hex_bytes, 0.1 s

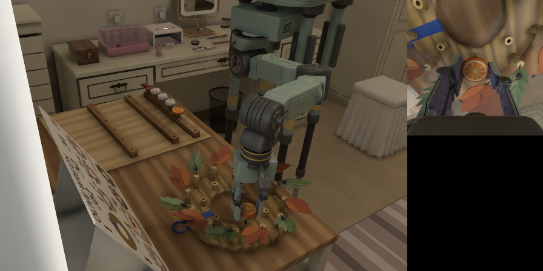R 133 587 643, 0 100 0, 99 0 15, 41. Base. Camera 672, 3 52 85, 100 -5 0

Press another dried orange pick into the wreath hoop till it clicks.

7FF80080F800800800BC3800800800
